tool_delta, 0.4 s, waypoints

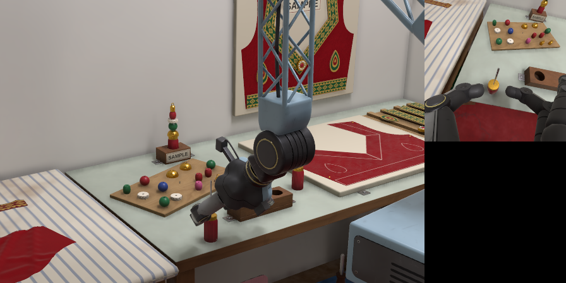R 10 626 1325, -43 71 56, 75 -7 66, 40, tips 0 -33 158, 30 125 157, 0 30 160, -30 125 157. Camera 696, 0 34 94, 100 0 0

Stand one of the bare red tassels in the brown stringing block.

R492498535500500500501t500500499i500500500m500500501r500500500
